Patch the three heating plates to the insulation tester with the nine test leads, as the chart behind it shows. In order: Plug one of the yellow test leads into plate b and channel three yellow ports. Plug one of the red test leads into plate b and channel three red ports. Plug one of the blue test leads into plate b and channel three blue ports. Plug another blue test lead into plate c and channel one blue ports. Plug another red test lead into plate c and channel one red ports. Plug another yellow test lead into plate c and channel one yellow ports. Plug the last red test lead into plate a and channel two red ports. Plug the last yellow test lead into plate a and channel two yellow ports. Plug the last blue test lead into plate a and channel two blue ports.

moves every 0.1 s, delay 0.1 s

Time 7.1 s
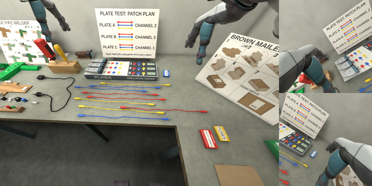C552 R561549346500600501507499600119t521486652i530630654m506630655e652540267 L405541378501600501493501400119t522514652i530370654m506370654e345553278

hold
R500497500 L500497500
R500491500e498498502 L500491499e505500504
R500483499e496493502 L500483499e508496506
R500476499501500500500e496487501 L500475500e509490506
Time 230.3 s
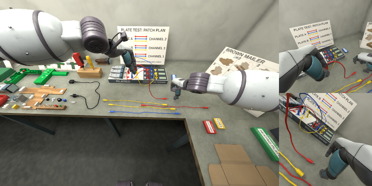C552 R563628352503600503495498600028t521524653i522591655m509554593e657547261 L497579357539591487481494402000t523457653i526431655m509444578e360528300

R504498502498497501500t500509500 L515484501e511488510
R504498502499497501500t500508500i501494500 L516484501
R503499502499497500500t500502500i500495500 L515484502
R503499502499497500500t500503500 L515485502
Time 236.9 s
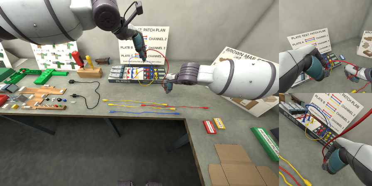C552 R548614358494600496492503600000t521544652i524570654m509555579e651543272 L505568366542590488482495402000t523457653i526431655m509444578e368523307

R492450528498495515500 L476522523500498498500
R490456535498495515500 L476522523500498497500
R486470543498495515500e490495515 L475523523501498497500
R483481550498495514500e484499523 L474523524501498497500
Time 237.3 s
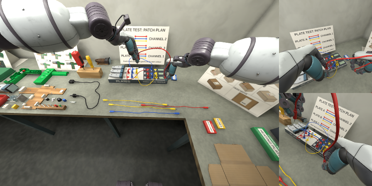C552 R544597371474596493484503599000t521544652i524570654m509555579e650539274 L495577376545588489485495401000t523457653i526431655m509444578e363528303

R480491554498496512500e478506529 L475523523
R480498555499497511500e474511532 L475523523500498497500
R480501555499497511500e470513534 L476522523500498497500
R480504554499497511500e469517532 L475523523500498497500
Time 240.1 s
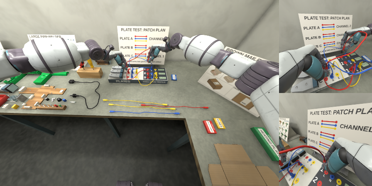C552 R524608425444582484472499596000t521544652i524570654m509555579e614560307 L478608399553585494488500401000t523457653i524430655m509444578e360545300

R500509499 L499509501
hold
hold
hold
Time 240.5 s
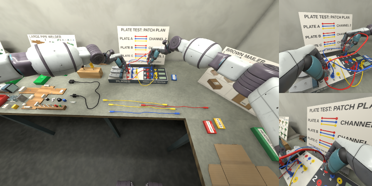C552 R524610425444582484472499596000t521544652i524570654m509555579e613561307 L477610400554584496488503401000t523457653i524430655m509444578e360546300

hold
hold
hold
R500499500
Lt502484495
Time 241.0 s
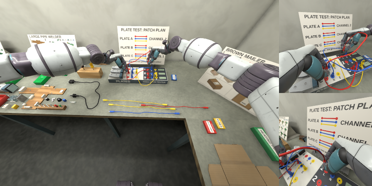C552 R524610425444582484472499596000t521544652i524570654m509555579e613561307 L477610400554584496488503401000t523457653i524430655m509444578e360546300

R500499500
hold
hold
hold
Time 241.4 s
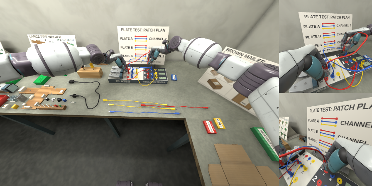C552 R524610425444582484472499596000t521544652i524570654m509555579e613561307 L477610400554584496488503401000t523457653i524430655m509444578e360546300

R500510500 L501509499502500499500
R500519500 L501519498504500498500
R500525500e496511500 L500524498504500498500
R500520501e496508501 L500519500
R500512500e498505500 L500511500
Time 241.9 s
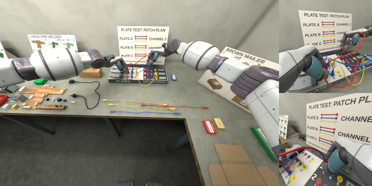C552 R524618425444582484472499596000t521544652i524570654m509555579e612564307 L478618399556583500488507401000t523457653i524430655m509444578e360551299

Re499502500
hold
hold
L500501500
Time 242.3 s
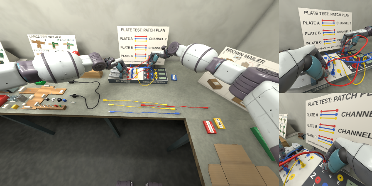C552 R524619426444582484472499596000t521544652i524570654m509555579e612565307 L478619399556583500488507401000t523457653i524430655m509444578e360552299

hold
hold
hold
R500504500 L500504500
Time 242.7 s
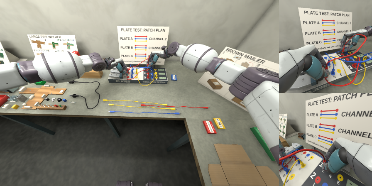C552 R524619425444582484472499596000t521544652i524570654m509555579e612565307 L478619399556583500488507401000t523457653i524430655m509444578e360552299

R501508501 L500508500
R501511501 L500511500
R500509501 L500509500t501484495
hold
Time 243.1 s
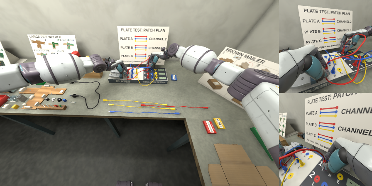C552 R524623426444582484472499596000t521544652i524570654m509555579e611567307 L478623399556583500488507401000t522457653i524430655m509444578e360554299

hold
hold
hold
hold
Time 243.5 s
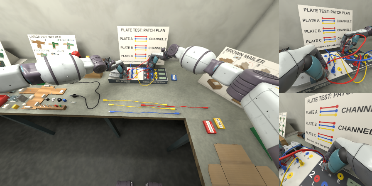C552 R524623426444582484472499596000t521544652i524570654m509555579e611567307 L478623399556583500488507401000t522457653i524430655m509444578e360554299

R500504500 L500504500
R500506500 L500507500
R500507500
hold
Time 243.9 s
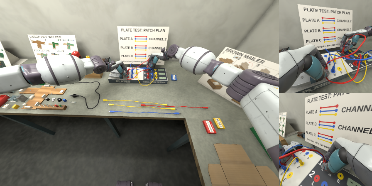C552 R524624426444582485472499596000t522544652i524570654m509555579e611568307 L478624400556583500488508401000t522457653i524430655m509444578e360555299

L500504501
hold
hold
hold
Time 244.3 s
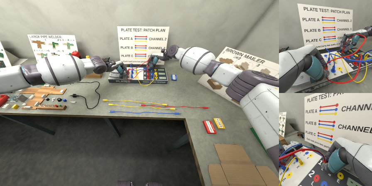C552 R524624426444582485472499596000t522544652i524570654m509555579e610568307 L478624399556583500488508401000t522457653i524430655m509444578e360555299

Rt502520493i504480492 Lt503478492i504521491
Rt502521492i504478491 Lt503477491i504522490
Rt502522492 Li504522490
Lt503477491i504522491
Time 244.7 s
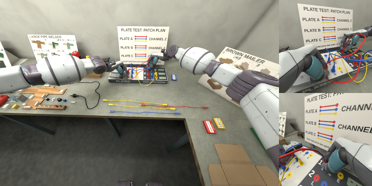C552 R524624426444582485472499596000t521544652i525569654m509555579e610568307 L478624399556583500488507401000t522456653i524431655m509444578e360555299

hold
hold
R500506500 L500506501
R500510500 L499510501
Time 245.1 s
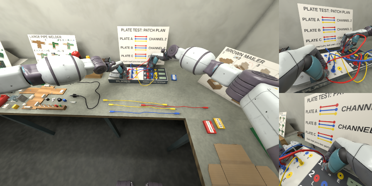C552 R524624426444581485472499596000t521544652i525569654m509555579e610569307 L478625400556583500488508401000t522456652i524430655m509444578e360555299

R500513500 L499513500
R500515500 L499515501e502503502
R500515501 L499515501
hold
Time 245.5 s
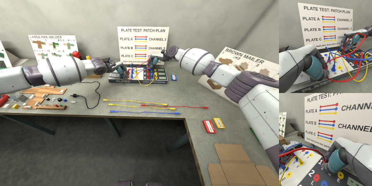C552 R524626427444581485472499596000t521544652i525569654m509555579e610570308 L478626400556583500488508401000t523455652i524430655m509444578e361555300

hold
R500510500
L500510501
Lt500478492i504523490
R500506500 L500506501
R500500500 L500500501
R499497500e502493501 L500497501
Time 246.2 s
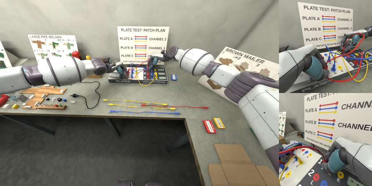C552 R524626426444581485472499596000t521544652i525569654m509555579e610570307 L478626400556583500489508401000t522455652i524430655m509444578e360555300

R500497500 L500497501
R500497500
hold
hold
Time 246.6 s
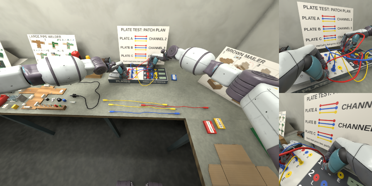C552 R524625425444582484472499596000t520544652i525569654m509555579e610568307 L478625399556583499488507401000t521456652i524430655m509444578e360555299

Rt503520493i503481492m500500501 Lt501488496i502512496
Rt502510497i501491496m500499506 L500498500t501500500i500500501
Rt501499500i499504500m500499512 Lt500501500i500499500
Rt501495501i499508501m500501508
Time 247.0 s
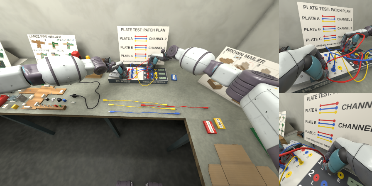C552 R524625426444582484472499596000t520543652i524571654m509554585e610568307 L478625399556583500488507401001t521458653i524429656m509444578e360555299

Rt502495501i499508501m500500503 Lt500500499i500500499
Rt501496501m500500503 Li500499500
Ri500502500m500500503 Lt500503500i499496500
Rt499500500 Lt500504500i499496499
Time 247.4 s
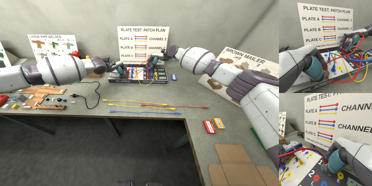C552 R524625426444582484472499596008t522538653i523578655m509554590e610568307 L478625399556583500488507401002t521459652i524427655m509444578e360555299

Rt500501500i500499500m500500502 Lt500503500i499498499
Lt500501500i499498500m500501506
R500494500 L500494500t500499501m500501505
R500483500 L500483500i500498501m500501509
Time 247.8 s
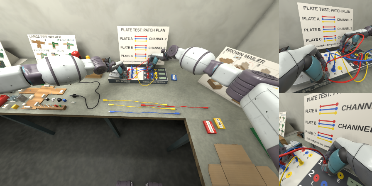C552 R524625426444582484472499596007t521539653i524578655m509554593e611568307 L478625399556583500488507401007t521462652i524424654m509445582e360554299

R500470500 L500470500m500500505
R500461499e507479502 L500461499t501500500m500499505e495481499
R501456499e508476502 L500456499t500501500m500500503e495478498
R501452499e508474501 L499453500500500501500m500500503e495477498
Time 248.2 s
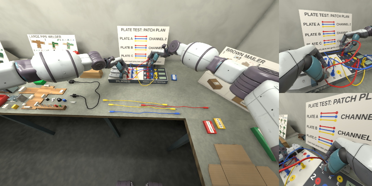C552 R524612426444582485472499596007t521539653i524578655m509554593e614560307 L478612399556583500489508401007t521461653i524422655m509445589e358548298

R506456495500501497500e513472498 L494456496500500503500m500500502e494478494
R514463488501503494500e522468491 L486462490500499506500m500500502e490478490
R520473484502505491500 L481472485500499508500m500500502e488481487
R519481483502505492500 L481480485500499508500e490485488
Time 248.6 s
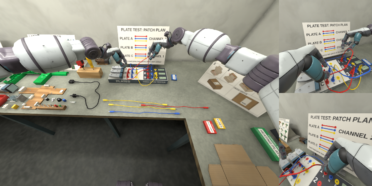C552 R528596422448585487475500597007t521539653i524578655m509554593e621548304 L474596397551586501489507401008t521462653i524422655m509445592e354539294

R513489488501503494500 L486490489500499506500
hold
L498502500
hold
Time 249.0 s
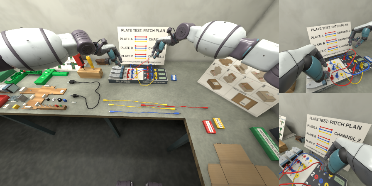C552 R532593419454588490479500598007t521539653i524578655m509554593e625544302 L469593394545589502490508401008t521462653i524422655m509445593e352538293

hold
hold
L500499500500500501500
R500500499
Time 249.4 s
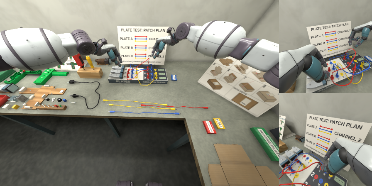C552 R532593419454588490479500598007t521539653i524578655m509554593e625544302 L469593394545589502490507401008t521462653i524422655m509445593e352538293

R501500499
hold
R500499500
hold
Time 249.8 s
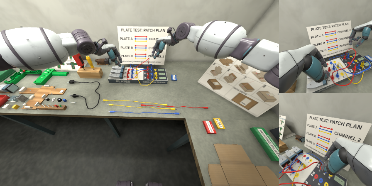C552 R532593419454588490479500598007t521539653i524578655m509554593e625544301 L469593394545589502490507401008t521462653i524422655m509445593e352538293

hold
hold
Lt500505501i499492501
Lt500521503i498476502
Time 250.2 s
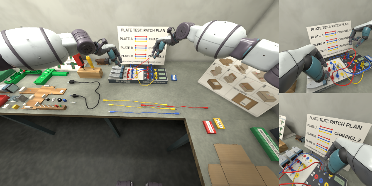C552 R532592419454588490479500598007t521539653i524578655m509554593e625544301 L469593394545589502490507401010t521463653i523420656m509445593e353538293

Lt500534502i498462500
Lt500543498i499460497
Lt500532496i500473496
hold
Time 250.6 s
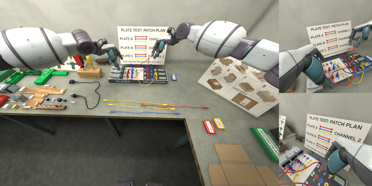C552 R532592419454588490479500598007t521539653i524577655m509554593e625544301 L469593394545589502490507401082t521511653i522372653m509445593e353538293

hold
hold
hold
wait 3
R504500489500500498500t500497500i499503500 L497504494500500501500t501492501i500504501
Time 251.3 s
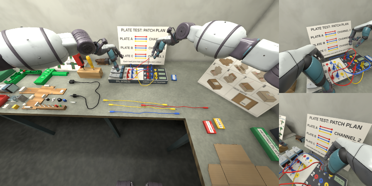C552 R532592419454588490479500598007t521539653i524577655m509554593e625544301 L469593394545589502490507401084t521513652i522373653m509445593e353538293

R509500477501500496500t500495500i499505500 L493509489500500503500t500489501i499507501
R514499465501501495500 L489513483500500505500t500488501i500509501
R515498460501501494500 L488514480501500506500t500489500i500507499
R516499458501501494500 L486516478501500506500t500489500i500503498
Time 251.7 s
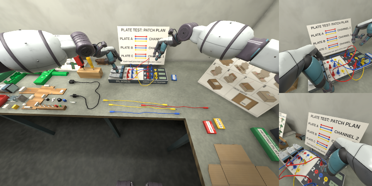C552 R536592409459591491480500598013t521534653i523582655m509554593e634542294 L465597389540591502490507401065t521501653i522386657m509445593e350539289

R516499458500500494500e526488475 L485517479500500506500t500489500i500502498
R516500458500500494500e525488474 L485518479500500507500t500491497i500503499e491500487
R516500458500500493500e523490474 L486518478500500507500t501490491i500507500
R516499457500500493500e522493473 L486516478500500507500t502489484i500510495
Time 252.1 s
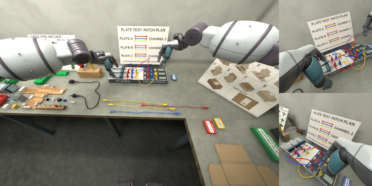C552 R542592392466594494481500598014t521534653i523582655m509554593e644537282 L459603381532595504489508401049t522487652i522390655m509445593e345539283

R517500457500500493500e521494473 L485518478500499507500t502492484i501510489
R516500458500500494500e520495472 L485518478500499507500t501494489i502509485
R516501458500500494500e519495472 L486519478500500507500t500493496i502508486
R515503458500500494500 L486517479500500507500t500491499i502509492
